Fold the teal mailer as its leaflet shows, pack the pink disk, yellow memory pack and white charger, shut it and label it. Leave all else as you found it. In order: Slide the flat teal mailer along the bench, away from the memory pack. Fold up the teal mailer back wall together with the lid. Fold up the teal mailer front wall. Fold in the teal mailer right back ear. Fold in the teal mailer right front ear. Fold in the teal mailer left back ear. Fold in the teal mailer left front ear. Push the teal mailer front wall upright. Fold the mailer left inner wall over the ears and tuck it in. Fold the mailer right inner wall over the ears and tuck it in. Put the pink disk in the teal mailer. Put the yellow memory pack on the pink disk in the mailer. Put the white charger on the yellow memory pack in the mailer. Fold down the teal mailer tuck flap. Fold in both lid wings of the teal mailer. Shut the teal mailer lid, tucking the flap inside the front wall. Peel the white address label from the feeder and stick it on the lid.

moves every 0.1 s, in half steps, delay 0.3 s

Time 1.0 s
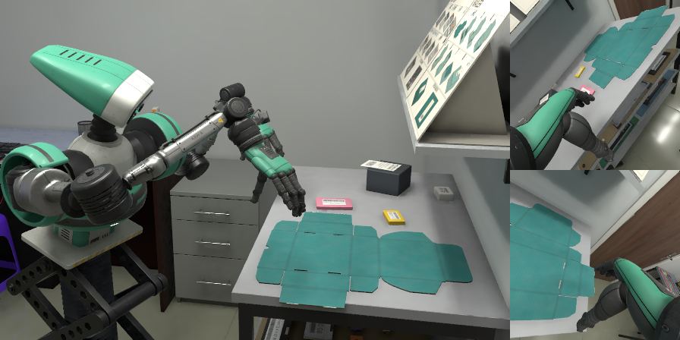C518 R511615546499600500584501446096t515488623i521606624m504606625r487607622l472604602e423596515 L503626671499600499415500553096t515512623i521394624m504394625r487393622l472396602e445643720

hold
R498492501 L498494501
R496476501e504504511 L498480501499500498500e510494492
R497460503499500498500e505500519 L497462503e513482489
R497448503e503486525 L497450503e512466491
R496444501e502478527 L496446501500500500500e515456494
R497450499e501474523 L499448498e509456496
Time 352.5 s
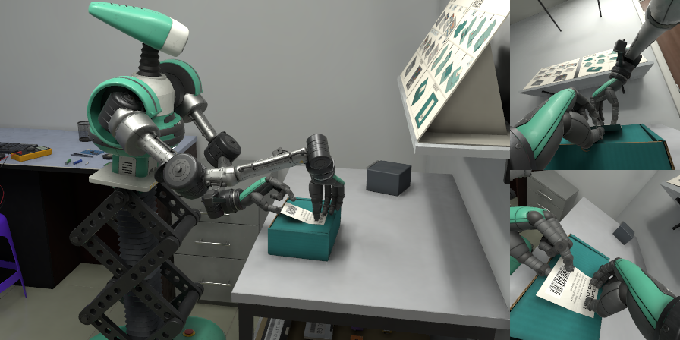C518 R540638591496600503536499593025t515526624i521567626m504566625r487567622l472570609e458610582 L523634598583532454455587480011t515473624i516438625m507456572r490459564l478460558e473627699

Lr500501501l500501501
hold
L490502502
Rt501502500m500504501 L469502510t499499500
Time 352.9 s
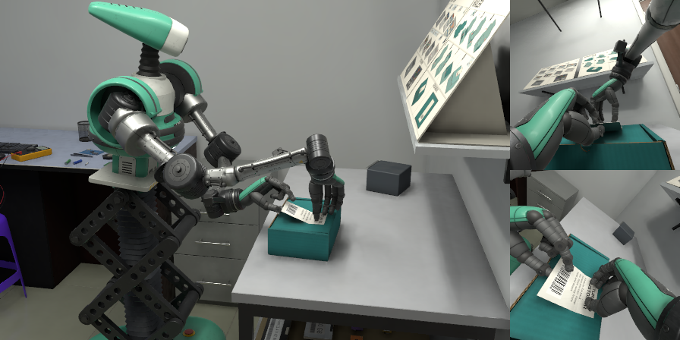C518 R540638591496600503536499593025t514526625i521567626m504566625r487567622l472570609e458610582 L522634598583532454455587480008t516470625i516438625m507456574r490459565l479461559e473627699

R499512498 L455504516t498498500
R498512501 L453506516504500499500t498498500
R498510501 L459516512516502496500t498499500e488522520
L470532505531506492500e491524525
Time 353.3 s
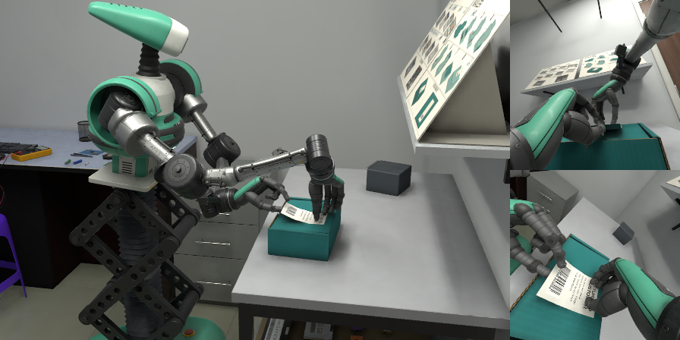C518 R539638591496600503536499593025t514527625i521567626m504567625r487567622l472570609e458610582 L516634599583532454455587480007t517470625i516438625m507456574r490460566l478461560e472629701

R496510501 L479544502541510488500e490526530
R494508502t502501500 L483546500544512487500e493522531
R491508504 L491542499537510490500e490518523
R485508506 L503534497519506495500e489514511
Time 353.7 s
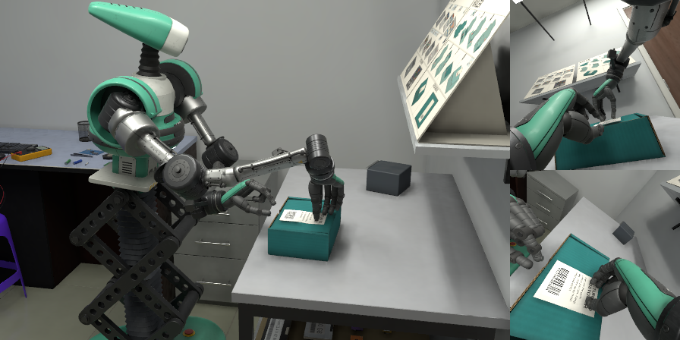C518 R539638591496600503537499593025t514527625i521567626m504567625r487567622l472570609e458610582 L509639601583536457458591496006t515468625i516438625m507456574r490460566l478461560e471633704

R479508506t502500500m500502502 L509524496508502499500
R474506506 L507512497
R468506506t501499500 L504504499
R462506508
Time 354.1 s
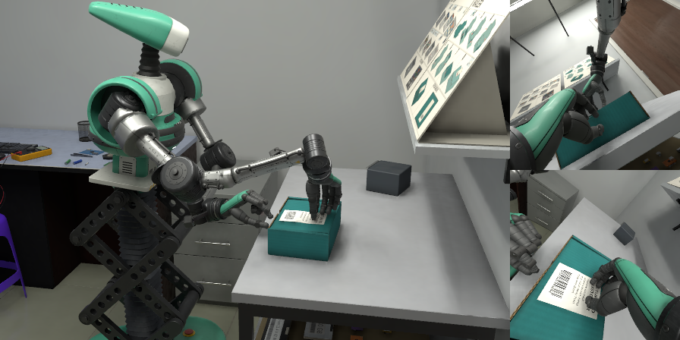C518 R537638592496600503537499593024t515528624i521567626m504568625r487567622l472570609e456611581 L508648601582540460464592518006t515468625i516438625m507456574r490460566l478461560e469637709

R457508511t500498500m501501501
R453508512m501500500
R451506513
R452506515t499500500
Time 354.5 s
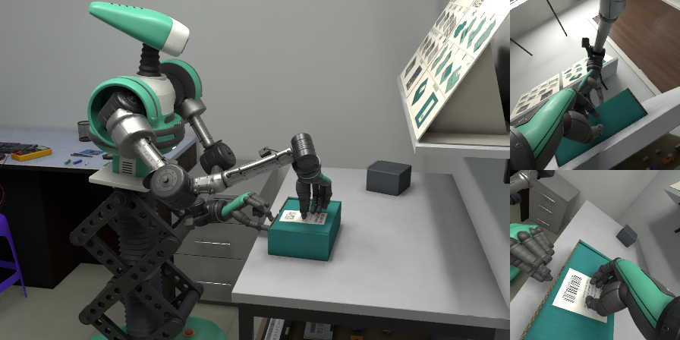C518 R530638594497600503537499593024t516528624i521567626m504568626r487567622l472570609e448617578 L509649601582541461464591518006t515468625i516438625m507456574r490460566l478461560e468637708

R463504510
R481504505
Rm500501500
hold
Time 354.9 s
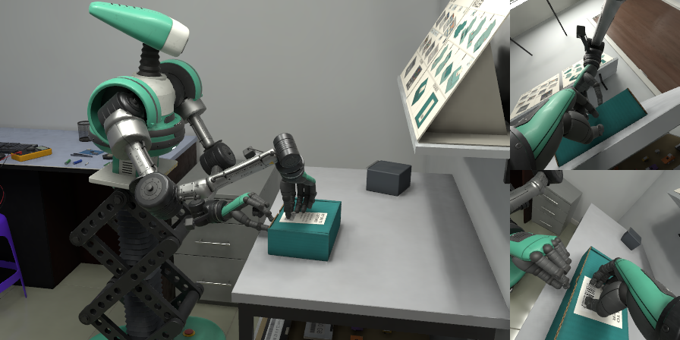C518 R520639597496600503537499593025t515527624i521567626m504567626r487567622l472570609e440621575 L509649600582541461464591518006t515468625i516438625m507456574r490460566l478461560e468637708

hold
R500478500t500494500i500505500m500507501r500505500l500505500 L480486508t500506500i499494501
R499456498500502500500t500487500i500511500m500514501r500511500l500511500 L463472521501500502500t500511500i499488501
R496446491500506500500t500483500i500516500m500517500r500512500l501514500 L482458548505502513500t500516499i500484500
R494452479501510497500t500483500i500517500m500515499r500513500l501516499 L515450576512504525500t500516500i500484500
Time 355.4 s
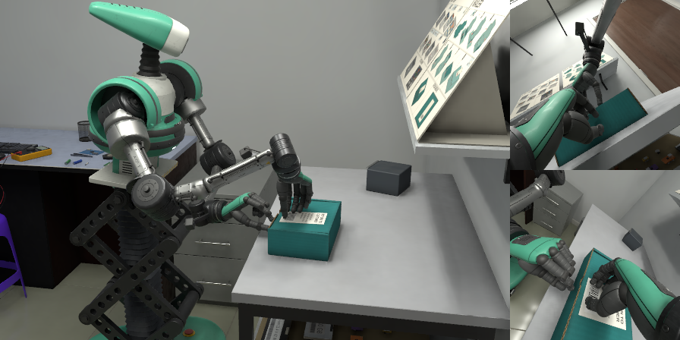C518 R520639597496600503537499593025t515527624i521567626m504567625r487567622l472570609e440620575 L509649601582541461464591519006t515469625i516438625m507456574r490460566l478461560e468638709

R487466451504524494500t500489500r500512500 L532444593516506530500e539498594
R478480423505540491500 L537442595519506531500t500506500e540488590
R472486408506546489500l500501500 L538442592519506531500e537482582
R471488404506548489500 L541448589519508533500e536476576
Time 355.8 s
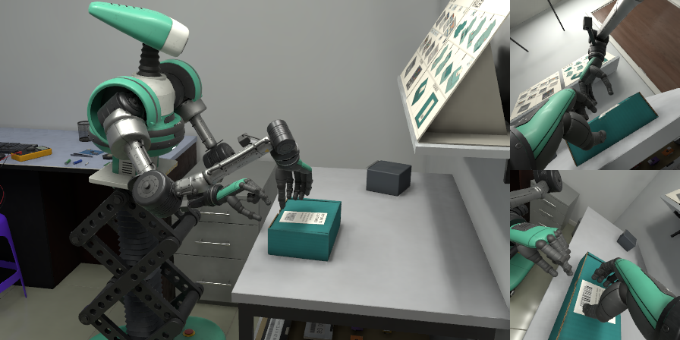C518 R519628593498600504542497591061t515509625i521585626m504586625r487582622l473588609e438617572 L507640613575554462452584525032t515485625i515420626m507456574r490460566l478461560e474640725

R473486403506548489500 L551456587521514532500e541464576
R475486404505548490500 L563464585525518531500e543450578
R474488407505548490500 L575472580528522532500
R472488406505548490500 L579476576528524534500
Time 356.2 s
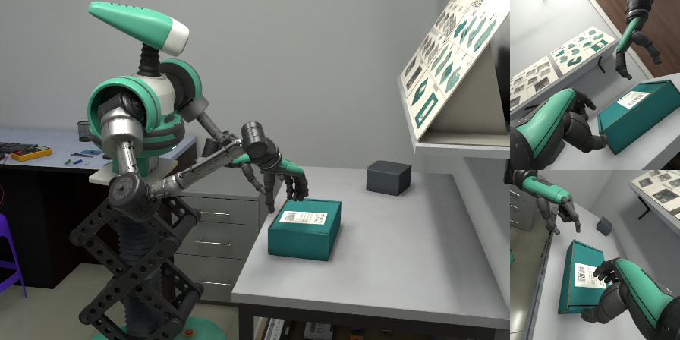C518 R514625573508599508570489570068t515505624i521588626m504588625r487588622l473591609e422618567 L515629633557576467435565539037t515489624i515417626m507456574r490460566l478461560e482634742

R472490406506548489500 L581478575527526535500
R476490413505544491500 L576478569526524533500
R485494446502528495500 L547484544515516522500
R495498481
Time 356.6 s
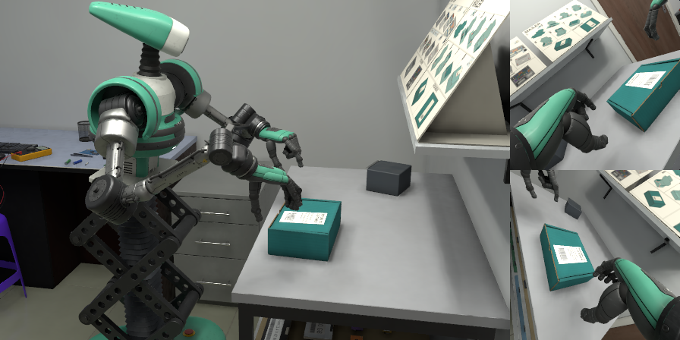C518 R508622553519598508589480540068t515505624i521588626m504588625r487588622l473590609e411619567 L531624651532592477430539560037t515489624i515417626m507456574r490460566l478461560e490620757

hold
hold
hold
hold
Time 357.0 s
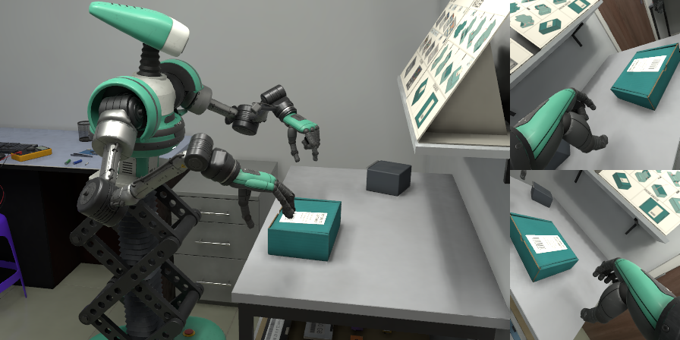C518 R506621543524597506594476524068t515505624i521588626m504588625r487588622l473590609e409620567 L539621659517597483432524570037t515489624i515417626m507456574r490460566l478461560e493615760

R501500502
R501500502 L499500498
hold
hold
hold
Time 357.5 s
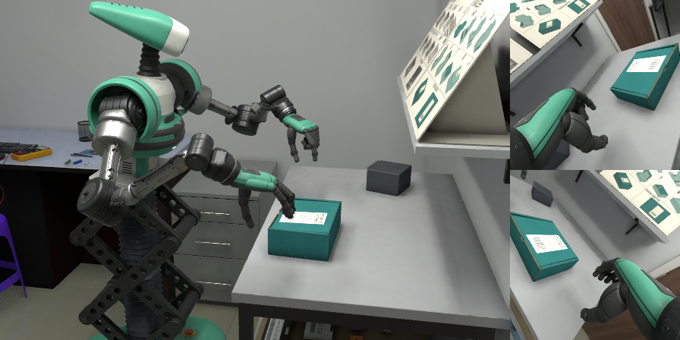C518 R506621543523597506594476524068t515505624i521588626m504588625r487588622l473590609e409620567 L538621659517597483432524570037t515489624i515417626m507456574r490460566l478461560e493615759

hold
hold
hold
R500500500
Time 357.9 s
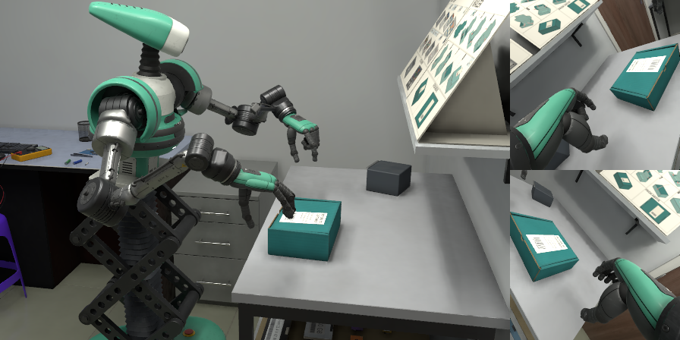C518 R506621543523597506594476524068t515505624i521588626m504588625r487588622l473590609e409620567 L538621659517597483432524570037t515489624i515417626m507456574r490460566l478461560e493615759

hold
hold
hold
hold
